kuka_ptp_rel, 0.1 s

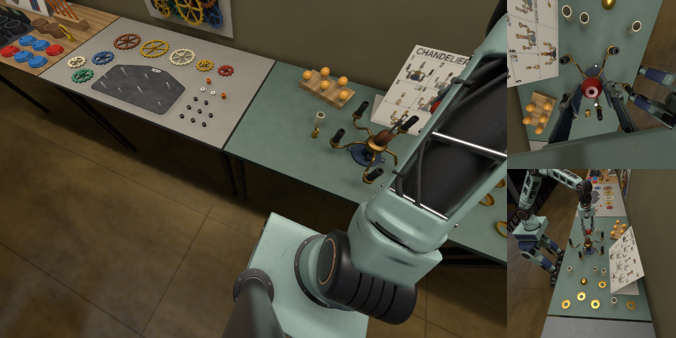R joints -6 35 -37 77 21 76 34, 560 -170 284, 0 1 -100, -92 -40 0, 44. Torso joints 368. Base. Camera -23 161 683, 40 18 -90, 42 -91 0

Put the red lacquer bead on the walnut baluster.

PTP_REL {A1 -1.48, A2 -1.07, A3 0.61, A4 0.84, A5 -0.78, A6 -0.04, A7 -0.59}
GRIP(38.3)
